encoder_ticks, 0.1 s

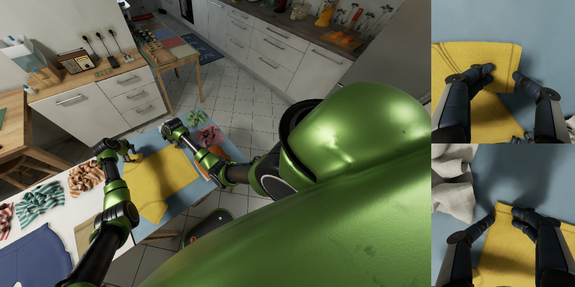R joints -10 21 78 10 -60 165, 651 -103 839, 0 0 -100, -92 -40 0, 28, tips 0 -23 145, 12 22 146, -12 22 146. L joints -4 31 62 22 -58 145, 712 146 841, 0 0 -100, 84 -54 0, 31, tips 0 25 146, 12 -24 147, -12 -24 147. Torso joints 645. Base. Camera 92 -39 1637, 43 -31 -85, -58 -82 0
1933,2283,2937,2160,1367,3923,28,0,-23,145,12,22,146,-12,22,146,2007,2403,2750,2296,1384,3699,31,0,25,146,12,-24,147,-12,-24,147,645,0,0,2048

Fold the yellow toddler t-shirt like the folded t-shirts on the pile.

1933,2283,2927,2161,1377,3921,28,0,-23,145,12,22,146,-12,22,146,2007,2405,2736,2298,1394,3694,32,0,25,145,12,-24,147,-12,-24,147,645,0,0,2048
